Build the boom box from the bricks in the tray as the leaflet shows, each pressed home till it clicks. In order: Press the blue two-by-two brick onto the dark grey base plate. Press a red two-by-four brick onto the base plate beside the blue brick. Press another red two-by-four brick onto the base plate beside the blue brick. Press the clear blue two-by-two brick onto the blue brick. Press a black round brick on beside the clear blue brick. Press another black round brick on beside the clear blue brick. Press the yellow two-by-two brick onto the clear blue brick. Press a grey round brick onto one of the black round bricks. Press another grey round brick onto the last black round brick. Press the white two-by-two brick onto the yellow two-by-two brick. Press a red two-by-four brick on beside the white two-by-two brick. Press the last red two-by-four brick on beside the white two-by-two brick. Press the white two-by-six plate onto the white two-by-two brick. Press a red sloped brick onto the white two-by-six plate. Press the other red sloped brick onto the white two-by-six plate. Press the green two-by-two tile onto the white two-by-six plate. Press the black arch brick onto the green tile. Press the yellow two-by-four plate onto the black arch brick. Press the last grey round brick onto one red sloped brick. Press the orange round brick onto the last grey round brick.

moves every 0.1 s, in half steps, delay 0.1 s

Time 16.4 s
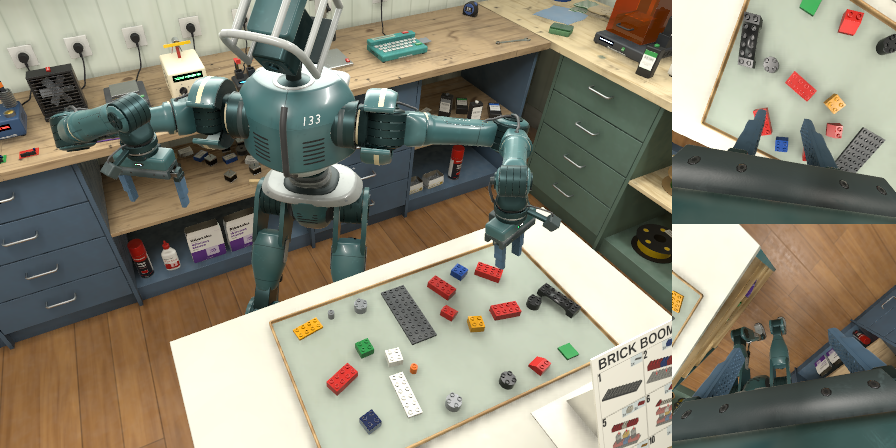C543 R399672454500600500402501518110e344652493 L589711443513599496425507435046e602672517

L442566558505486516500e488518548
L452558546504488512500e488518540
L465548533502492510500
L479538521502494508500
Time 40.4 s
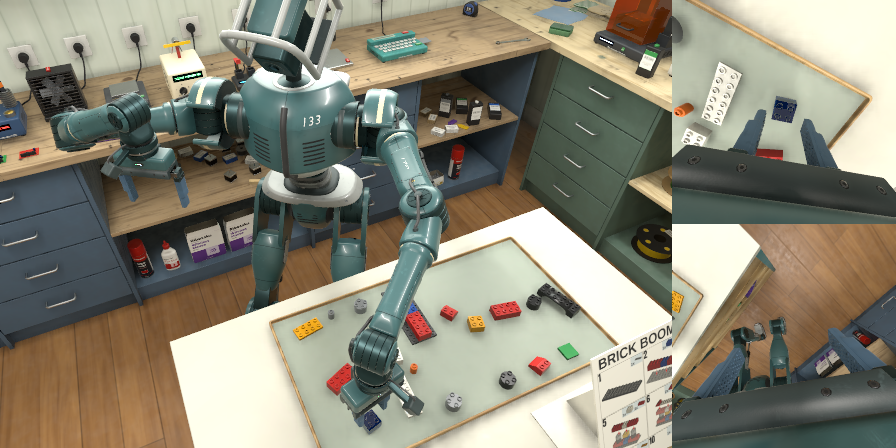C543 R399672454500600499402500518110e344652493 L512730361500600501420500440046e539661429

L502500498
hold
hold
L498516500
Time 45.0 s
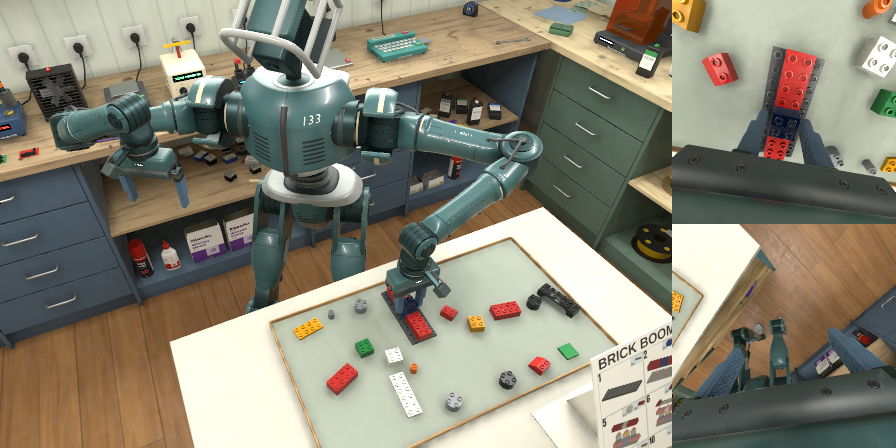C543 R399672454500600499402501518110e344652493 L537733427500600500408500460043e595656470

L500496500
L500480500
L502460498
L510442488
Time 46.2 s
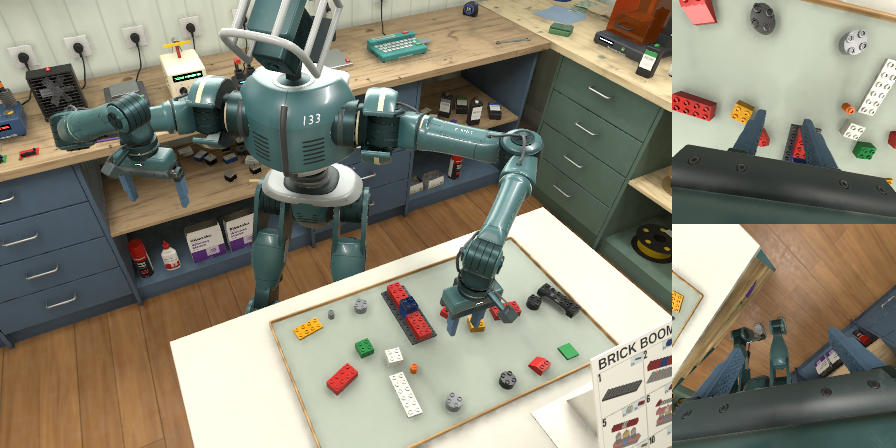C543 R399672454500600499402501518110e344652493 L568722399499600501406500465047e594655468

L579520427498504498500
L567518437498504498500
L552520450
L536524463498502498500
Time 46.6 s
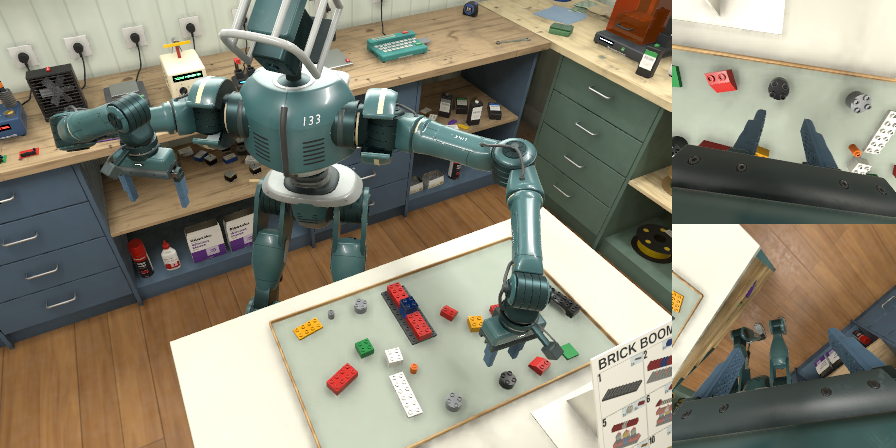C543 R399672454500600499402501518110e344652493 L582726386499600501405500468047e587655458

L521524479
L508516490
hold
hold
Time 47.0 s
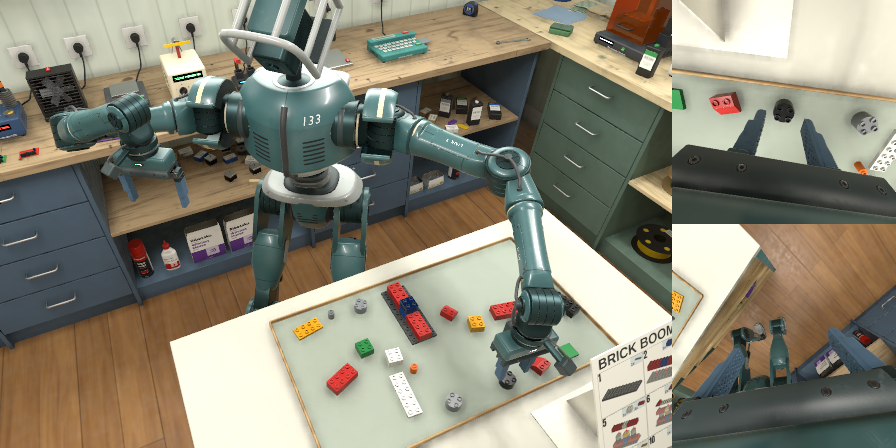C543 R399672454500600499402501518110e344652493 L585730383500600500405500469047e585657456

hold
L500516502
L500532502
L500538500
L500534500
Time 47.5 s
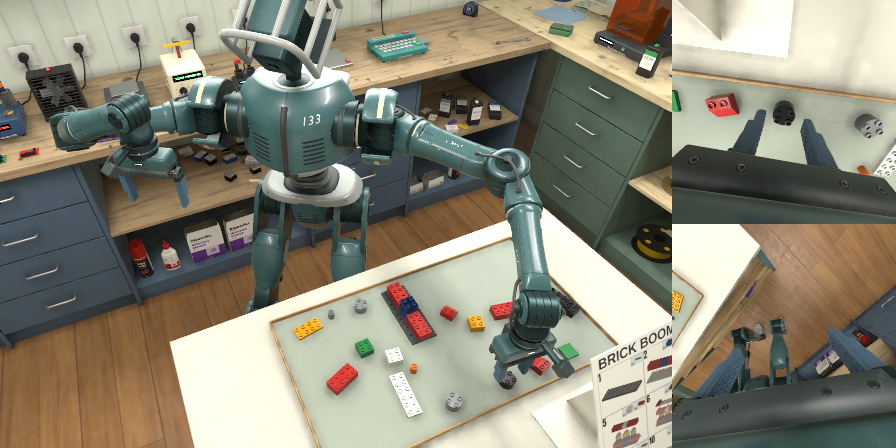C543 R399672454500600499402501518110e344652493 L585734383500600500405500469047e584659455

L500526500
L500518502500500500475
L500510502
hold
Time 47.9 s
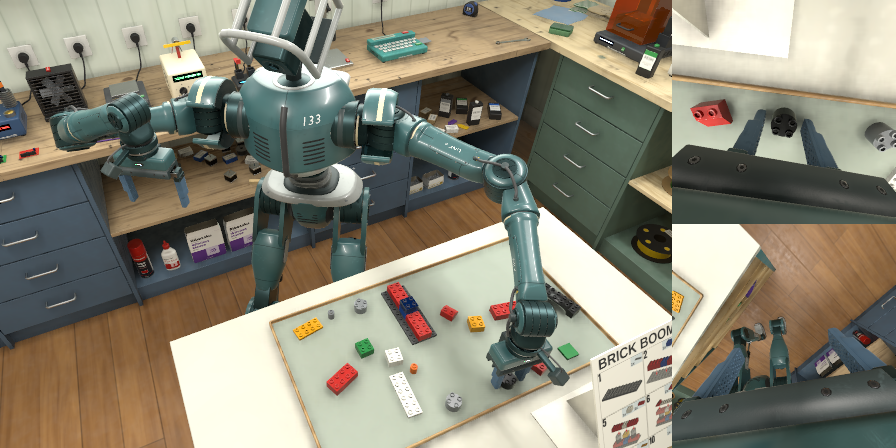C543 R399672454500600499402501518110e344652493 L585739383500600500405501469042e584660454

hold
L500500500
hold
L498498500
L494484504
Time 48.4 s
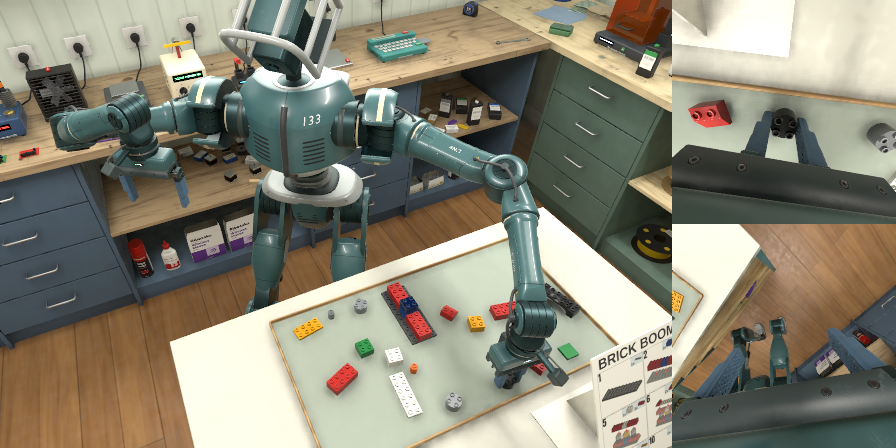C543 R399672454500600499402501518110e344652493 L585739383500600500405500469030e584660454

L489468514
L473464531
L452466550500498500500
L437470567
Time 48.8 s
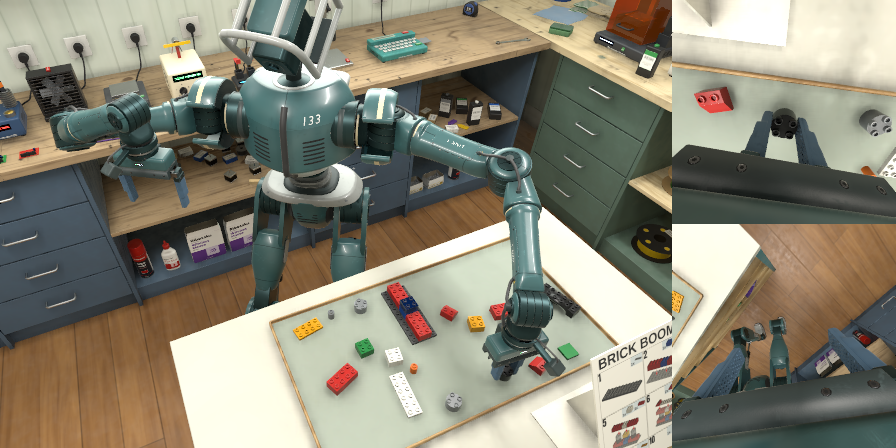C543 R399672454500600500402501518110e344652493 L580733388501600500405501469030e589657461

L429472577502496502500
L423472581502496502500
L421474583502496500500
L420474585502496500500
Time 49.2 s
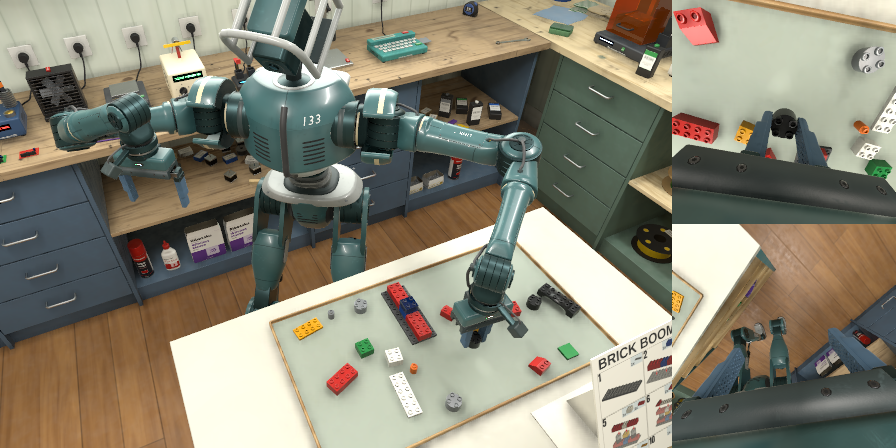C543 R399672454500600500402501518110e344652493 L564727405501600499406500466030e596657473

L420474585502496502500
L420478585502496502500
L423482583e502494510
L425492581502496500500
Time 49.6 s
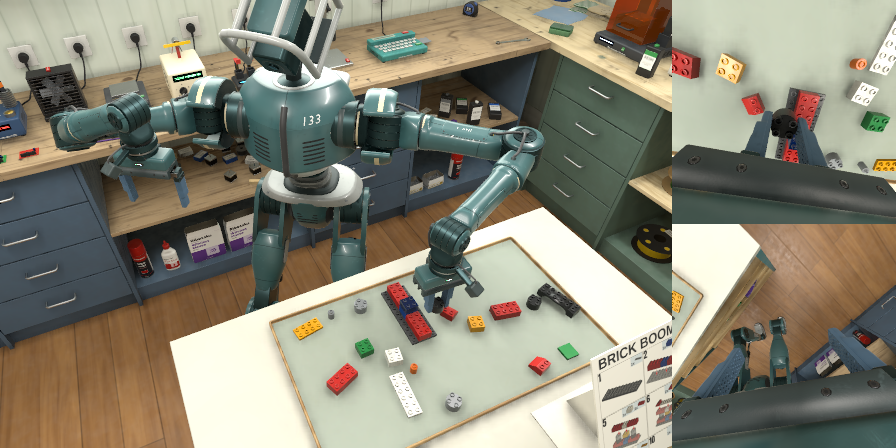C543 R399672454500600500402501518110e344652493 L547721424500600499407500463030e598657478

L431504573
L450528554
L469548531502498502500
L485548515
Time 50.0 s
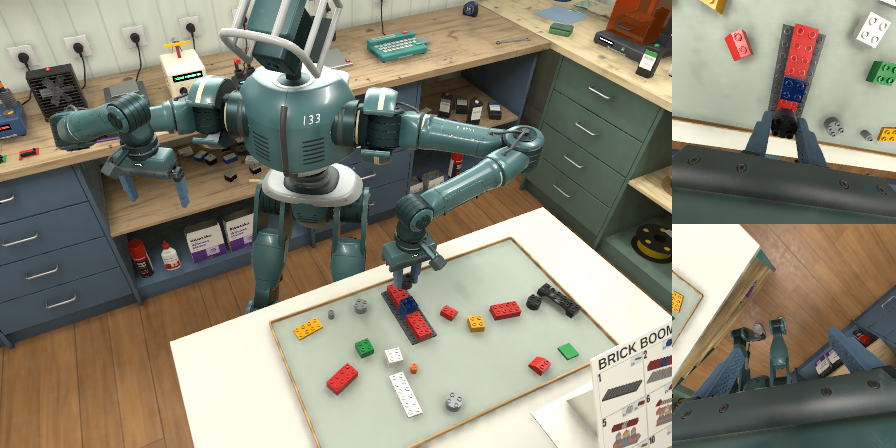C543 R399672454500600499402501518110e344652493 L534725437501600500408500462030e597657474

L496536506
L500520500
hold
L500502500
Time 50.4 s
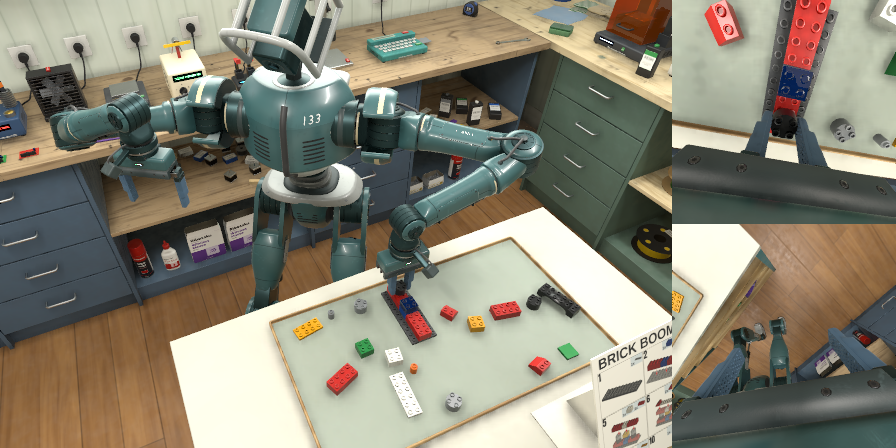C543 R399672454500600499402501518110e344652493 L533731438500600500408500461030e596658473

hold
L500500500500498500500
L500502500
hold
L500504500
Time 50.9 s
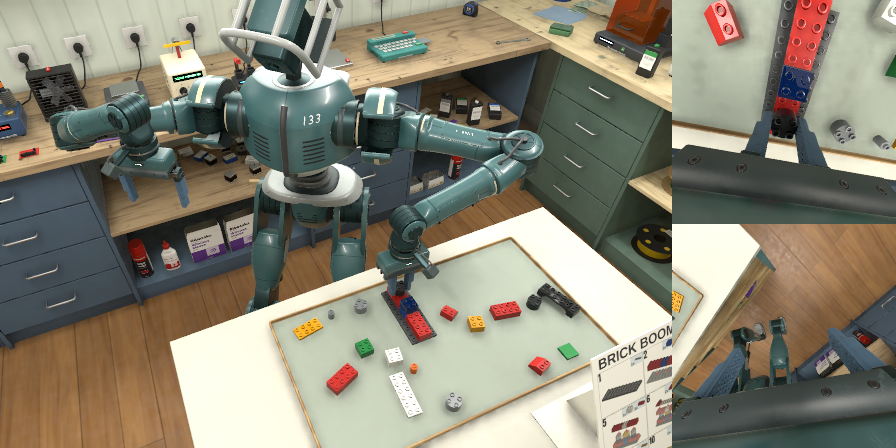C543 R399672454500600499402501518110e344652493 L533732438500600500408500460030e596658473

L500506500
L500514500
L500522500
L500522500
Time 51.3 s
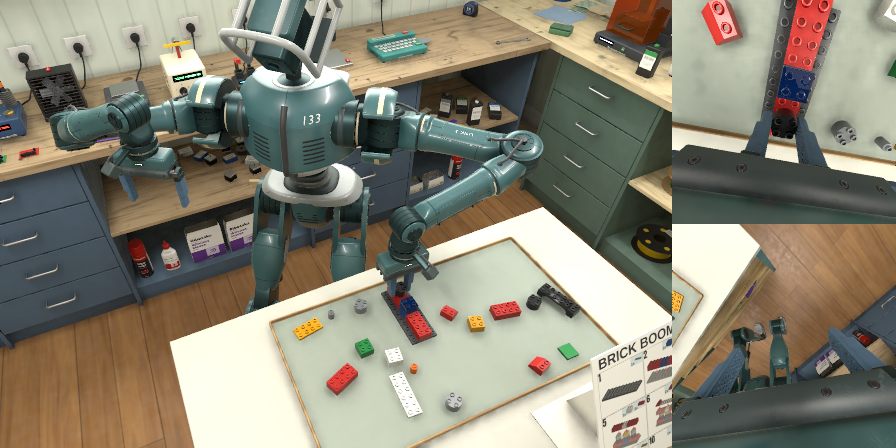C543 R399672454500600499402501518110e344651493 L533733438500600500408500460030e596658473

hold
hold
hold
L500508500
L500502500502500500514
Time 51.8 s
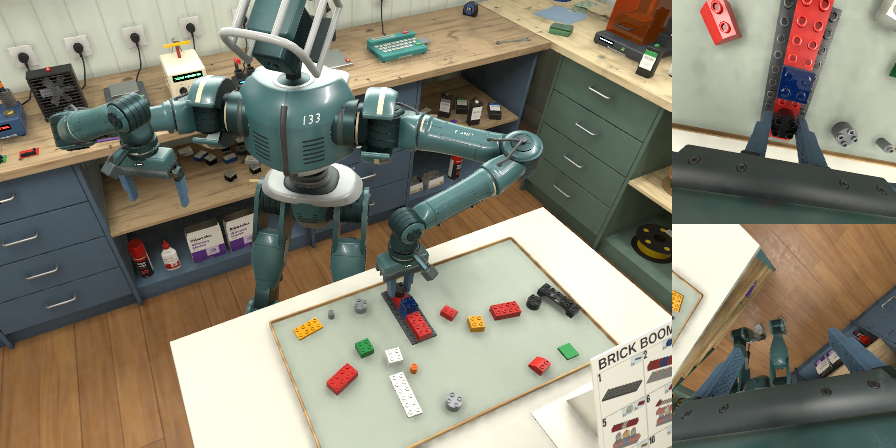C543 R399673454500600499402501518110e344652493 L533733438500600500408500460030e596658473

L500500500502500500512
hold
hold
L500496500
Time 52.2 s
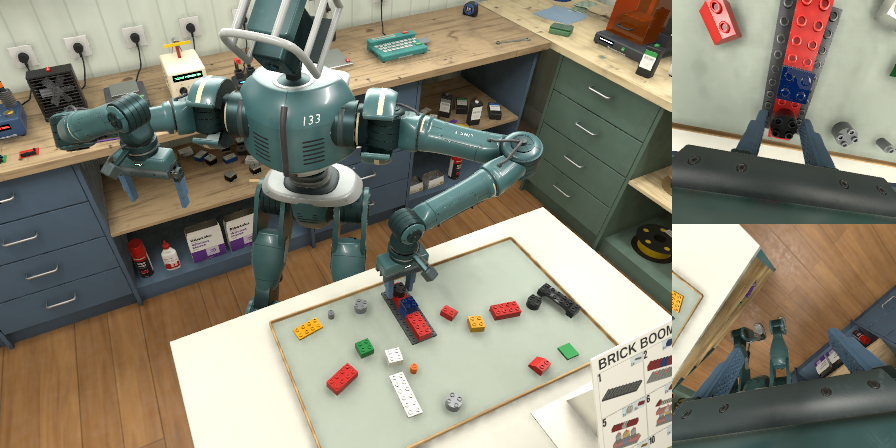C543 R399672454500600499402501518110e344652493 L533733438500600501408500460042e596658473

L500480500
L502458500
L510436498498506500500
L524426499500514500500
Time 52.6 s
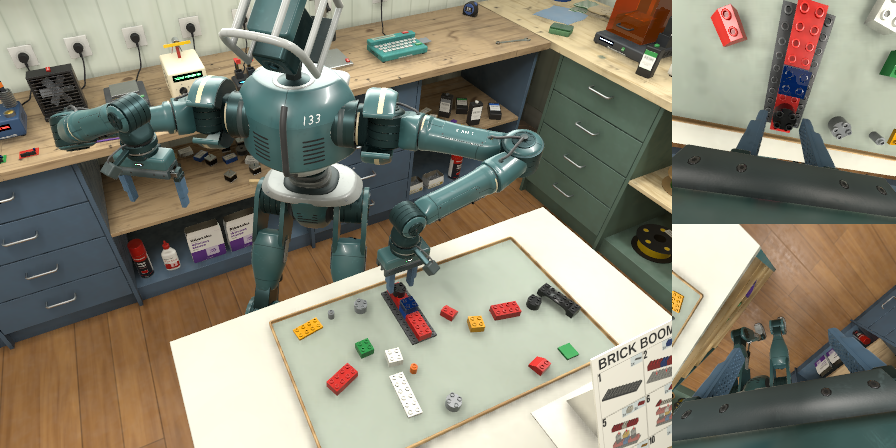C543 R399672454500600499402501518110e344652493 L534724438500600500407500462042e597658476

L554444498500526500500
L582470493500534500504
L598492494500536500500e521534583
L602506494500536498500e513538577
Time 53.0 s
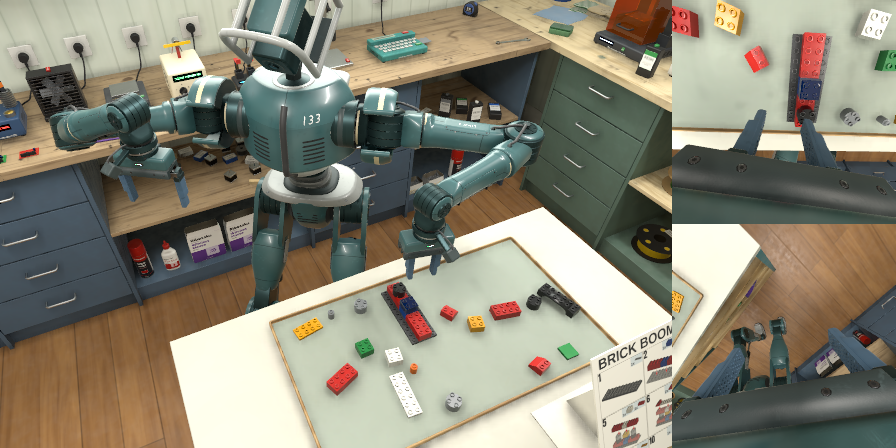C543 R399673454500600499402501518110e344652493 L550716437499600500401499484046e602662491

L602512492500536498500e507536566
L602514492500538498500
L604518494500538498500
L604518494500538498500
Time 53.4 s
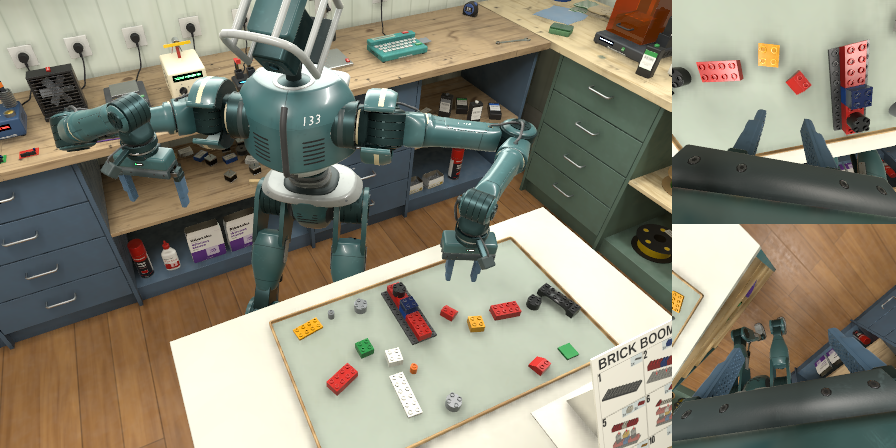C543 R399672454500600499402501518110e344652493 L573719436500600500401500512046e603668504

L602516492500538498500e499514530
L600516492500536500500e499512522
L600518492500536500500e499504514
L600518494498536498500e500500508
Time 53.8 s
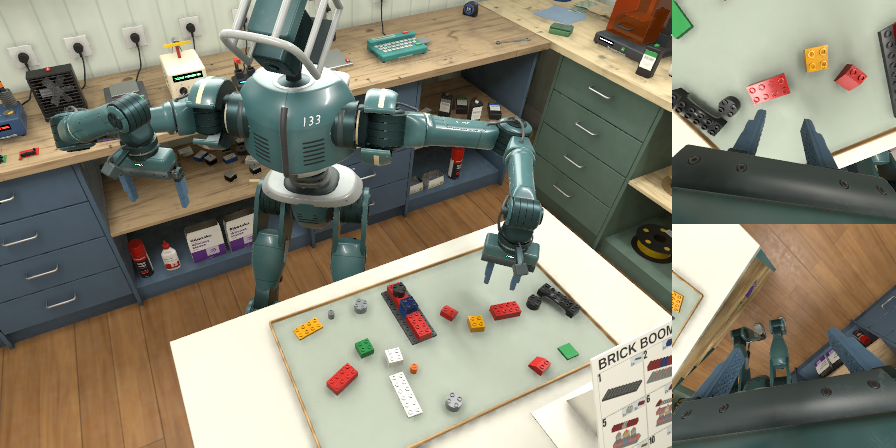C543 R399672454500600500402501518110e344652493 L595723435499600501408499539046e603670509

L590518494498534498500e500498498
L574520495500528498500e500498492
L550522494500522498500e500498490
L528522495500516498500
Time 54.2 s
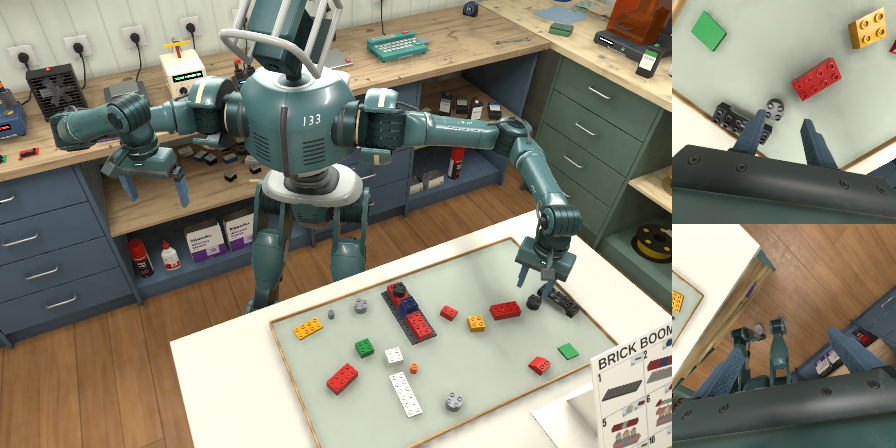C543 R399672454500600499402501518110e344652493 L612728434500600501419499558046e603670508

L514514497
hold
hold
L498500500
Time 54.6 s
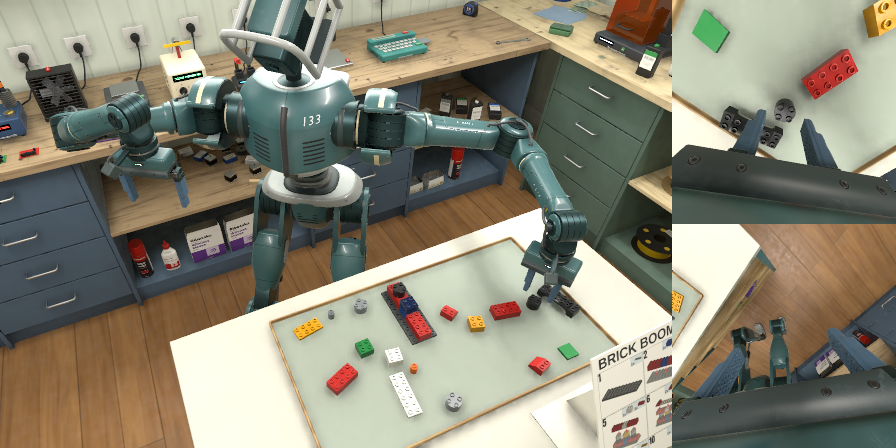C543 R399672454500600499402501518110e344652493 L614730434500600501421500561046e603670507

L498502500
L500516500
L500530500
L500536502500502500500
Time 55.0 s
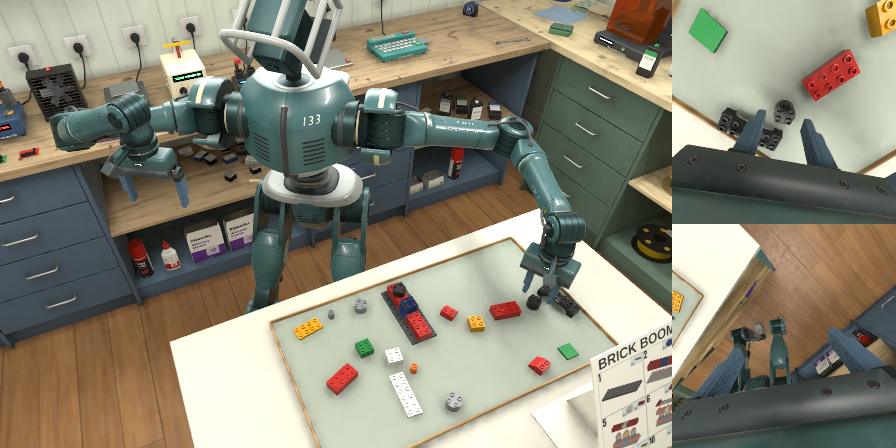C543 R399672454500600499402501518110e344652493 L613733434500600501421500561046e603669507

L500532502
L500526500
L500520500
hold
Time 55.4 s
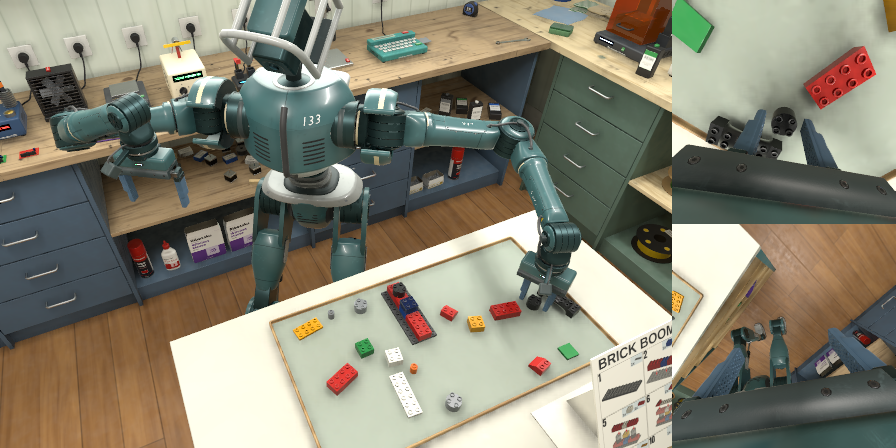C543 R399672454500600499402501518110e344652493 L613739434500600501421500562046e603669506

L500502500
L500500500498500500475
hold
hold
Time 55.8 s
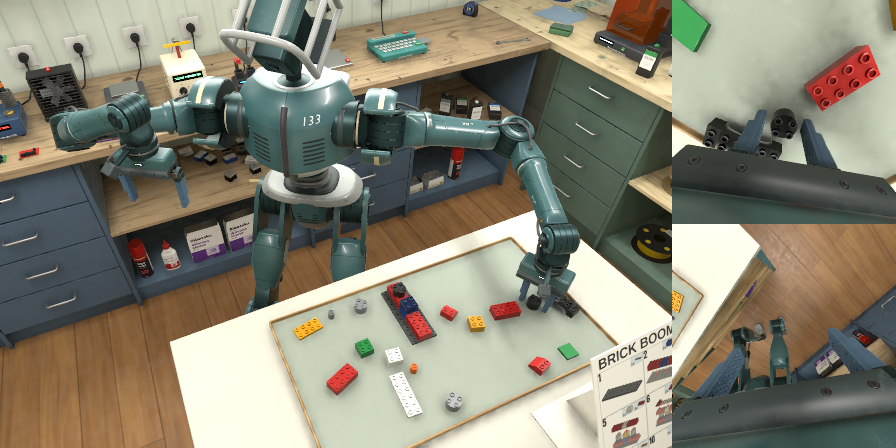C543 R399672454500600499402501518110e344652493 L613739434500600500421500562037e603669507

hold
hold
hold
L500496500
L500480500
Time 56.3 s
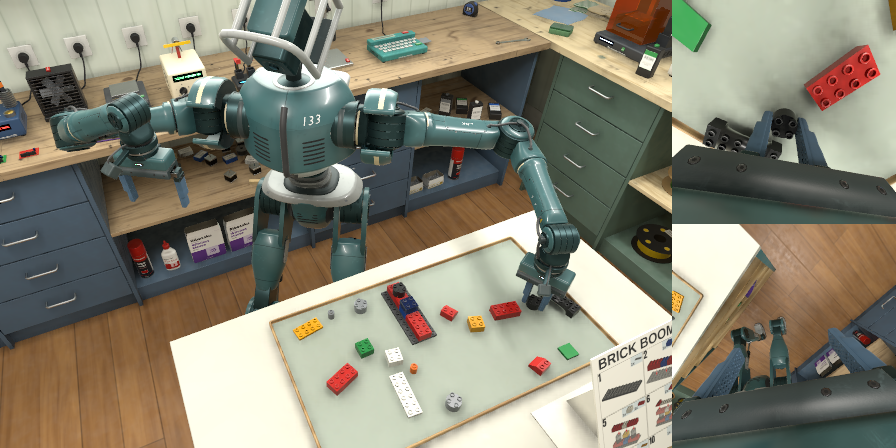C543 R399672454500600499402501518110e344652493 L613739434500600500421500562030e603669507

L496464498500498500500
L476454495502494500500e500504500
L454452490502488500500e500502496
L435464483500476500500e500496490
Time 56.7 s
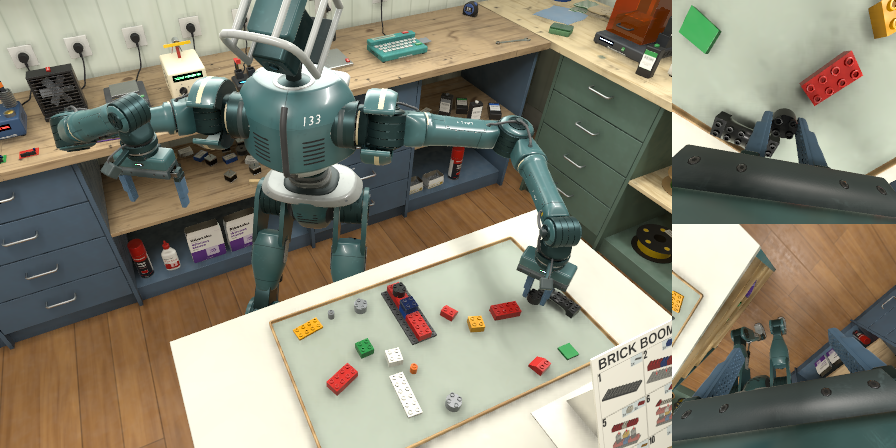C543 R399673454500600500402500518110e344652493 L610731433500600500419500559030e603669507

L423480481500468502500e501492482
L417494481500464502500e501490476
L417500481500464502500e499490468
L417502479500464500500e499486464
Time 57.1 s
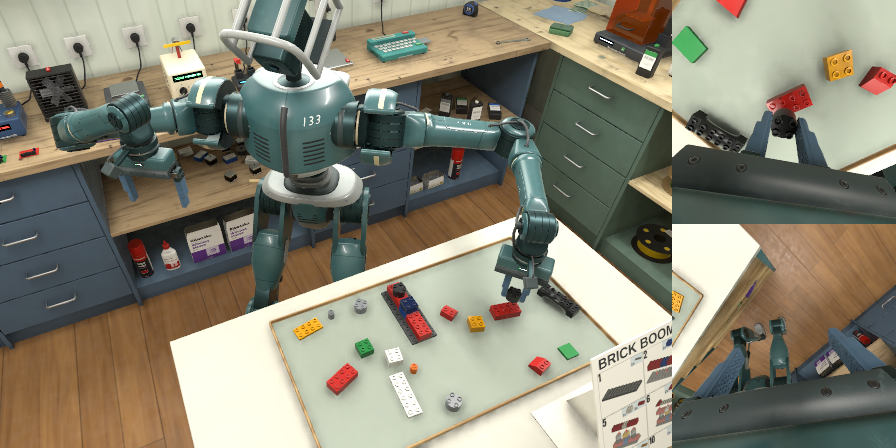C543 R399673454500600500402500518110e344652493 L593727429500600500407500537030e603667502

L417500479500464500500e498482458
L417502481502464502500
L419500479500464502500
L419502481500464500500
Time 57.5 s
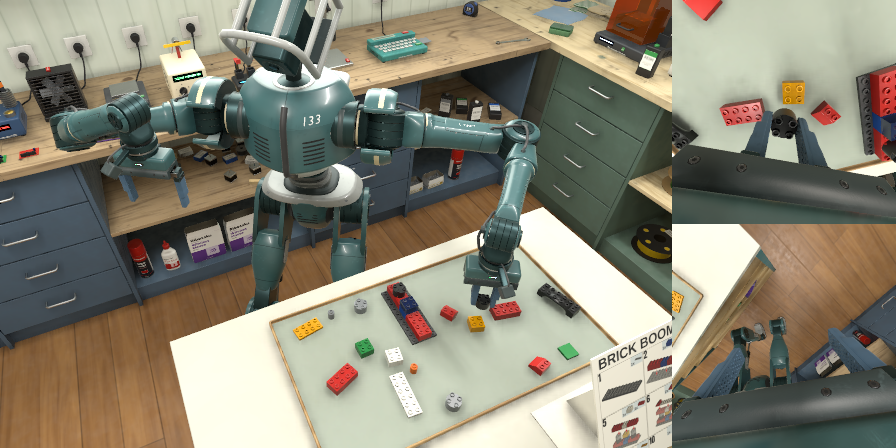C543 R399672454500600499402500518110e344652493 L574727424500600501401500510030e602663491

L417502481500464500500
L417502481500462502500
L417502481500464502500
L425504481500466500500e474474439
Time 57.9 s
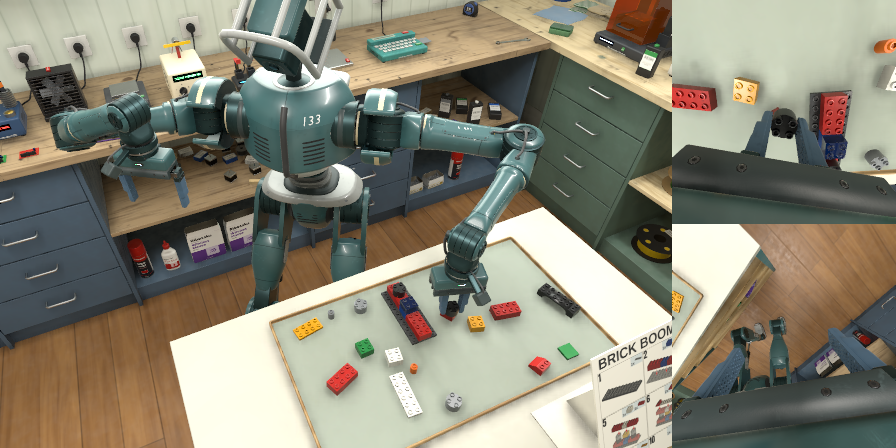C543 R399672454500600499402500518110e344652493 L556728420500600500402500482030e598658477

L435508483500470500500e472474443
L452512488500476502500
L472518493500484502500
L488514498500492500500
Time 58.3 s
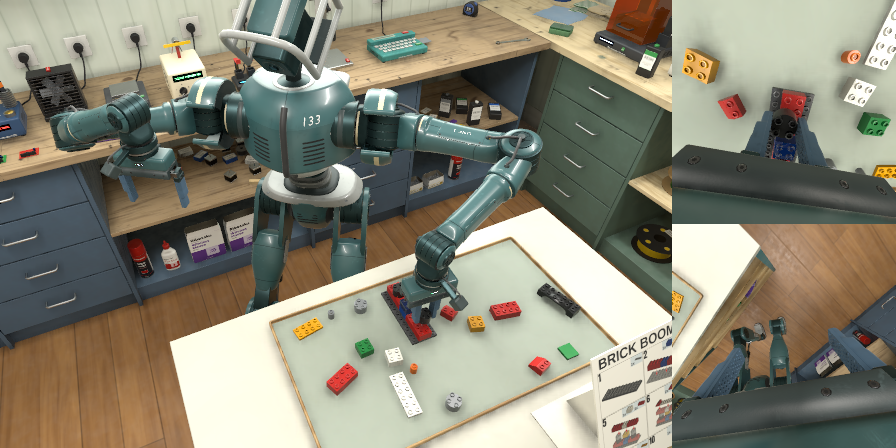C543 R399673454500600500402501518110e344652493 L543730417500600501407500463030e593654467

hold
hold
hold
hold
L500502500
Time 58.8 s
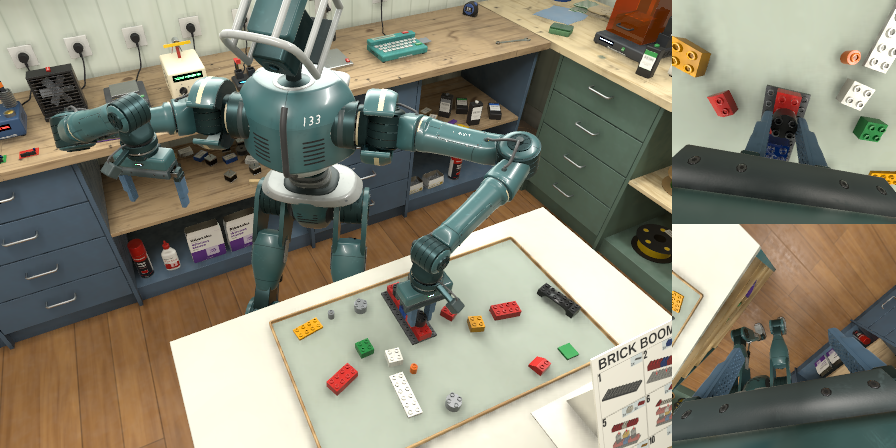C543 R399672454500600499402501518110e344652493 L542731416500600501408500461030e593654467

L500504500
L500506500
L500514500
L500522502
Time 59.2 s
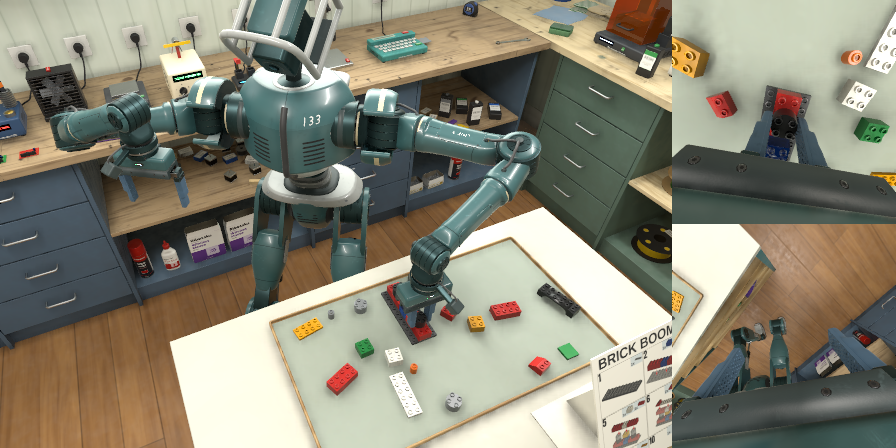C543 R399672454500600499402501518110e344652493 L542733416500600500408500461030e592655466

L500520502
hold
L500518502
hold
L500516502
L500510502
L500502502500500502514
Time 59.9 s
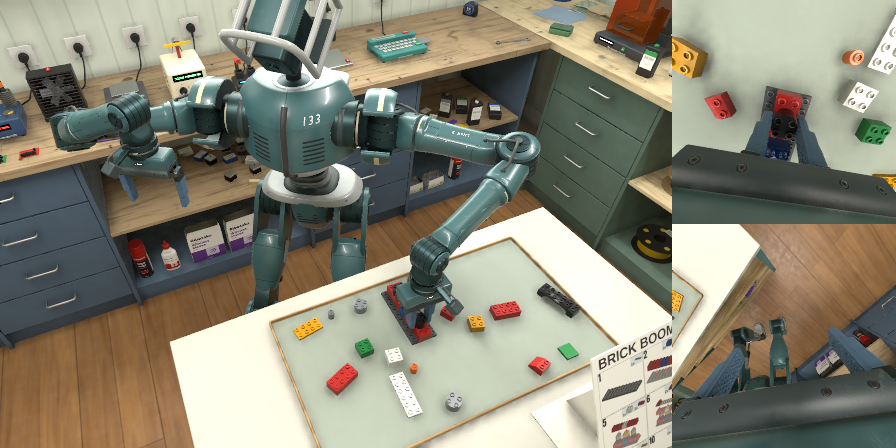C543 R399673455500600499402501518110e344652493 L542733416500600500408500461030e592655466

L500500502500500500512
L500500500500500500500
L500500500
L500496500
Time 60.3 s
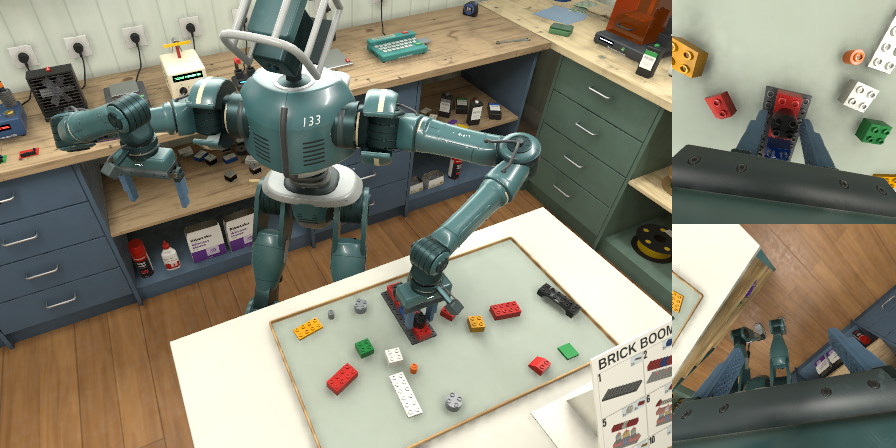C543 R399672454500600499402501518110e344652493 L542733416500600500408500461042e593655467

L500480500
L500458500
L506436500500504500500
L518424501500510500500
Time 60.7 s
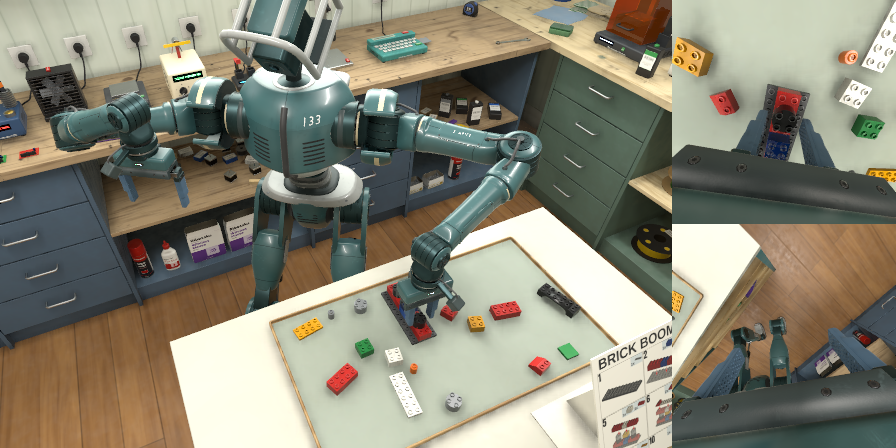C543 R399672454500600499402501518110e344652493 L542726416500600500408500461042e594654469

L554444504500516500500
L590476506500522500504
L604514506500524500500
L600538506500524500500
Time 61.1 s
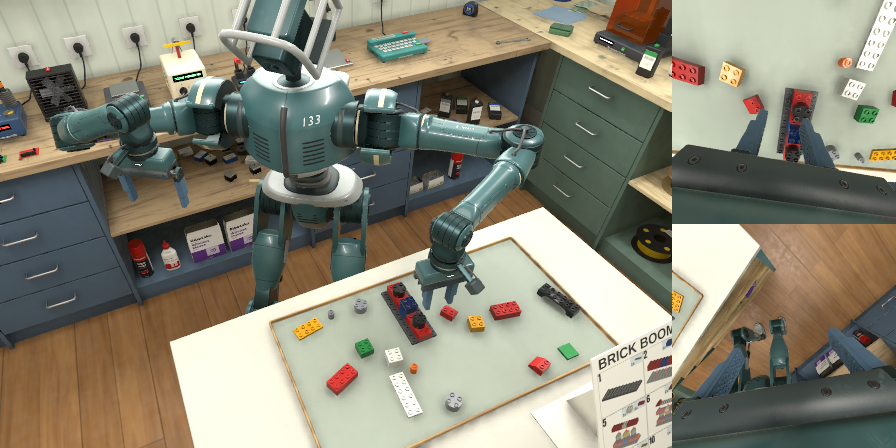C543 R399672454500600499402501518110e344652493 L557717417500600499403499474046e599658481

L586546506500520498500
L566542505500516498500
L544536502500512498500
L524530501500510500500
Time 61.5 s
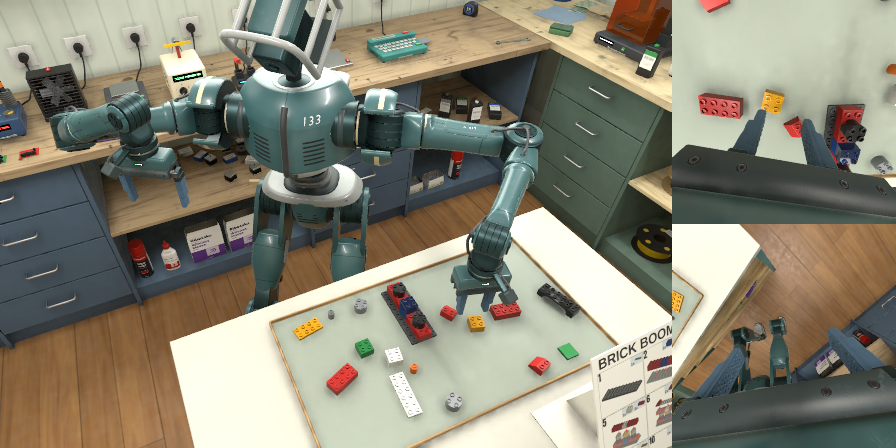C543 R399672454500600499402501518110e344652493 L574726419500600500401500488046e601662488

L510518500
hold
hold
L500516500
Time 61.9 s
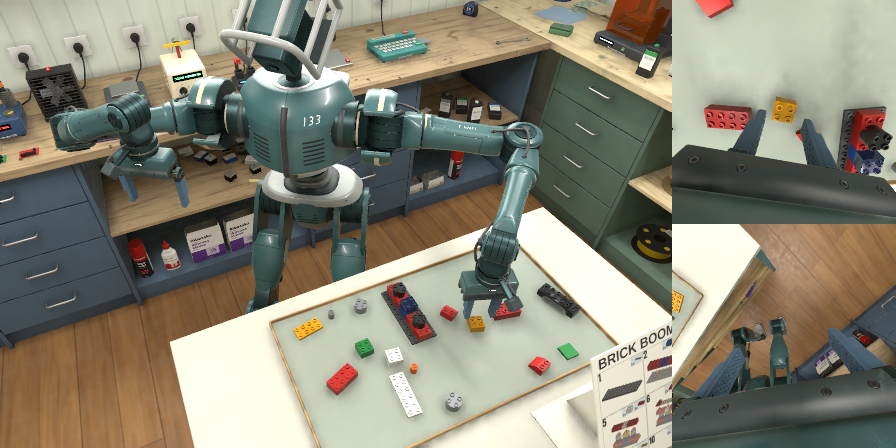C543 R399672454500600499402501518110e344652493 L576730419500600500400500492046e601662488

L500532500
L500536500
L500532500
L500526500
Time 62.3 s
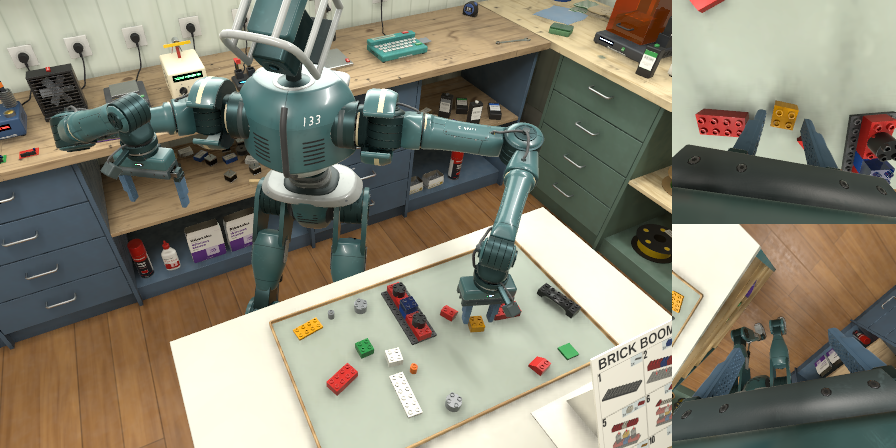C543 R399672454500600499402501518110e344652493 L576736419500600500400500492046e601662486

L500518500500500500475
L500510500
hold
hold
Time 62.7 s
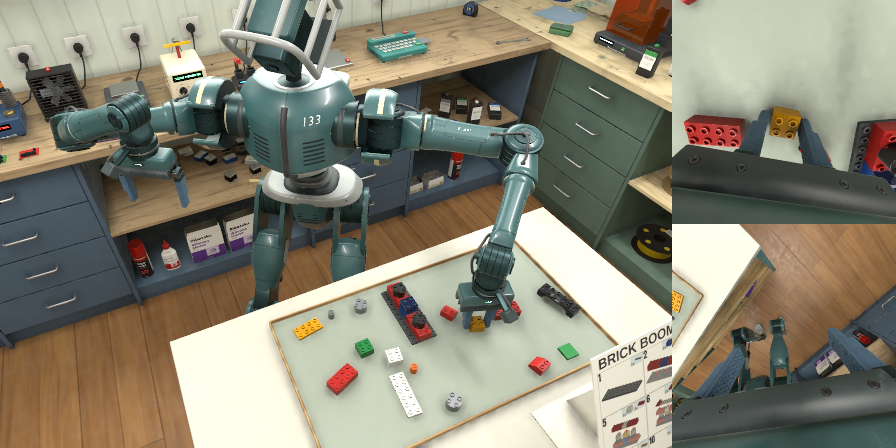C543 R399672454500600499402501518110e344652493 L576739419500600500400500492031e601662485

hold
hold
L498496500
L498482500
L494464502
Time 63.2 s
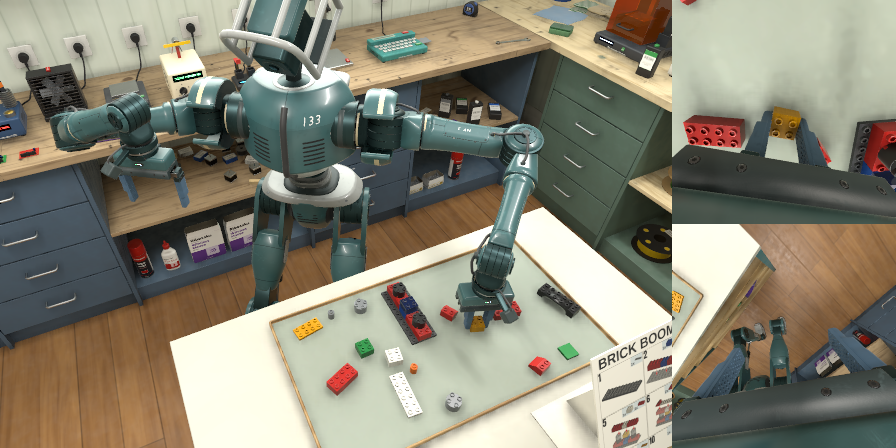C543 R399672454500600499402501518110e344652493 L576739419500600500400500492031e601662486

L474452507500494500500
L449448512500488500500
L423454519502482500500
L405462522502478500500
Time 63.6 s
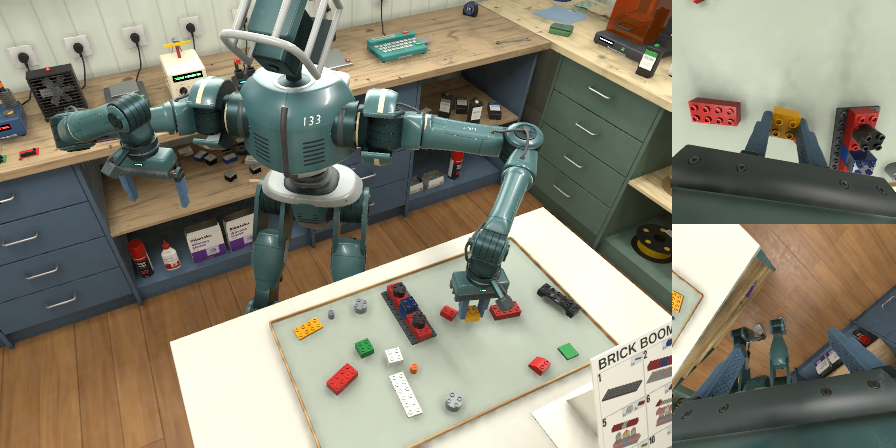C543 R399672454500600499402501518110e344652493 L568728421500600499401500485031e601661486

L401474522500478500500
L403486522500478500500e482478457
L417496521502480500500
L433504515502484502500
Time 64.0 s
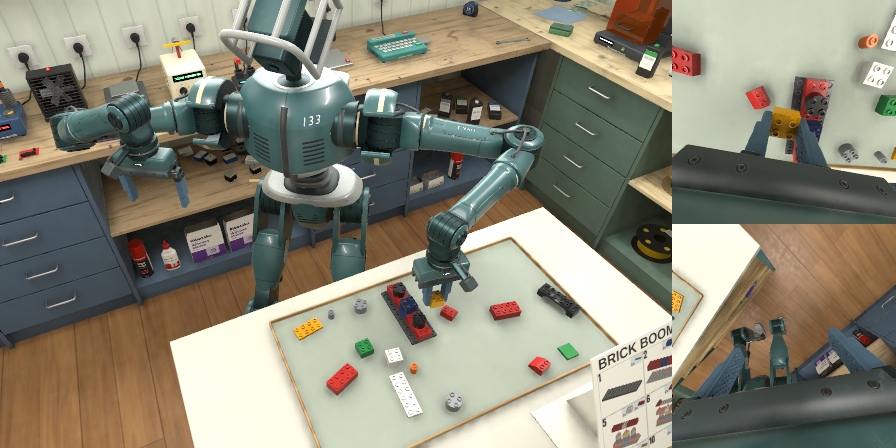C543 R399672454500600499402501518110e344652493 L546723425501600500405501469031e598657477

L454516510500488502500
L474520505500492502500
L490514502
L498504500500498500500
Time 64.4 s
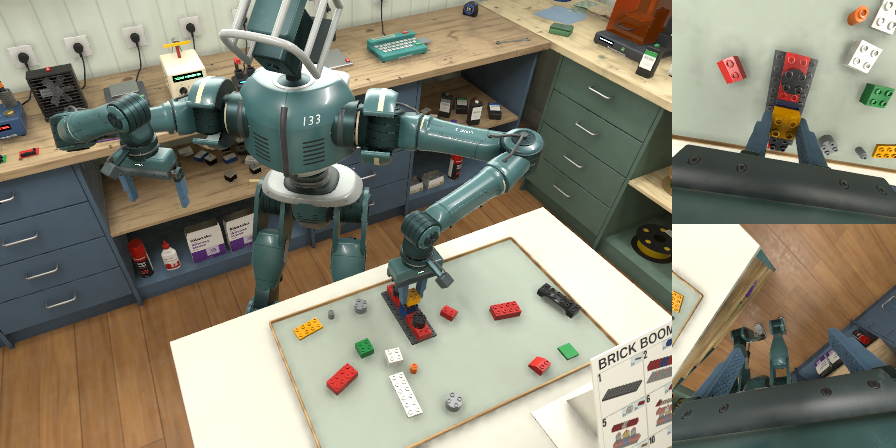C543 R399673454500600499402501518110e344652493 L537726427500600500408500461031e596656472

L500500500
hold
L500502500
L502516500
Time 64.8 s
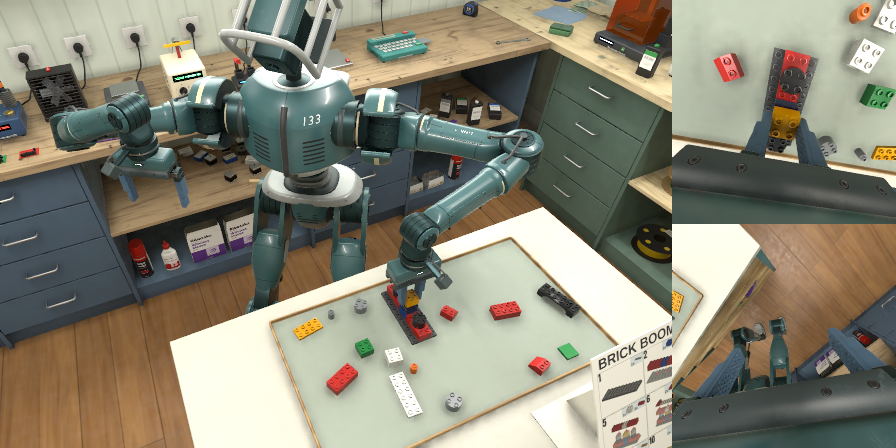C543 R399672454500600499402501518110e344652493 L537727427500600500408500461031e596656472

L502528500
L500522500
hold
hold
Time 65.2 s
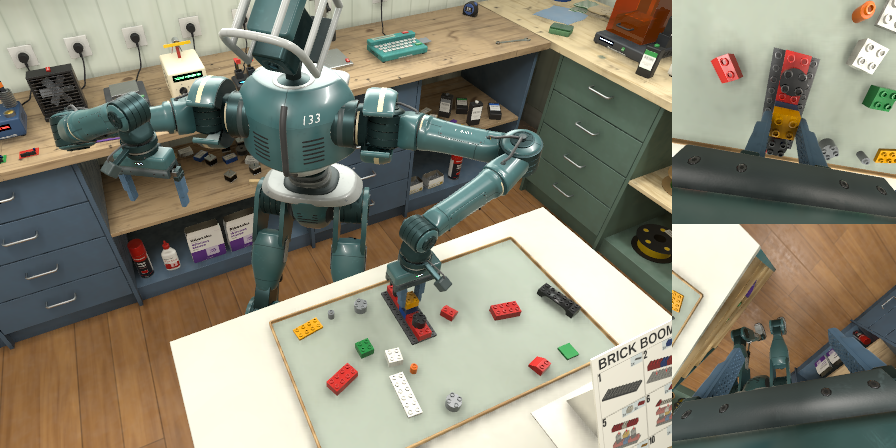C543 R399672455500600499402501518110e344652493 L537728427500600500408500461031e595657471

L502508500
L502502500500500500514
L500500500500500500512
hold
L500498500
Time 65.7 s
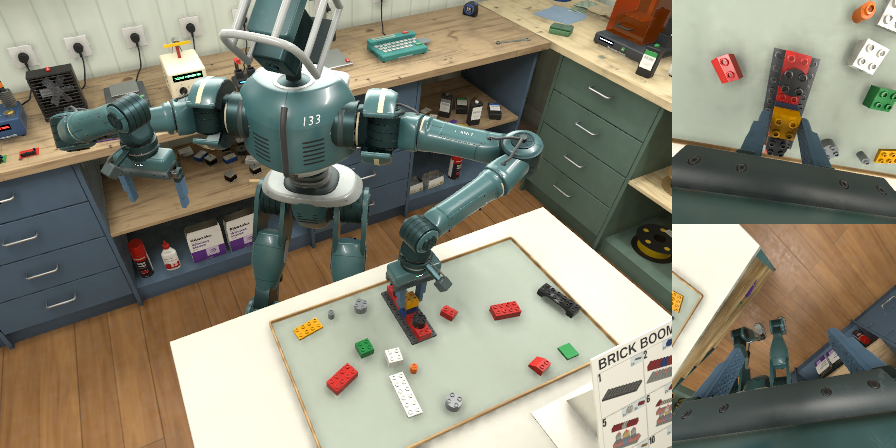C543 R399673454500600500402501518110e344652493 L537728427500600500408500461043e595657472

L500496500
L500480500
L500462500
L490448502500506500500
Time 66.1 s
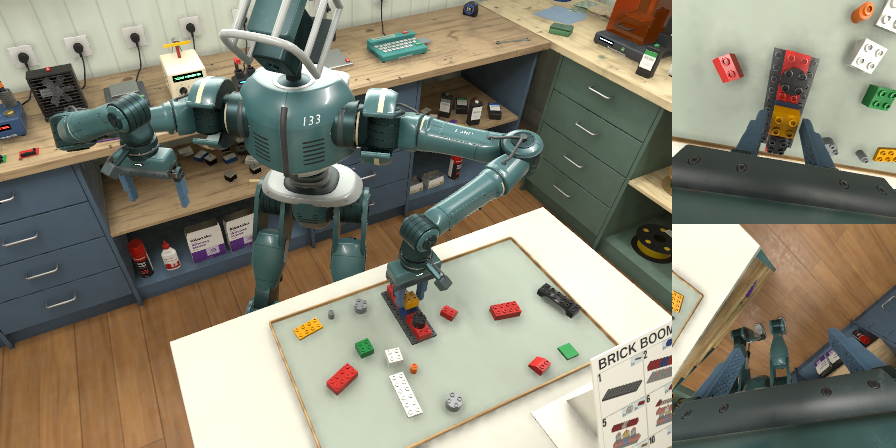C543 R399672454500600499402501518110e344652493 L537725427500600500408500461043e596656472

L478446503500516500500
L462466506500526500500e485476475
L450490508500536500504
L444510508502540500500
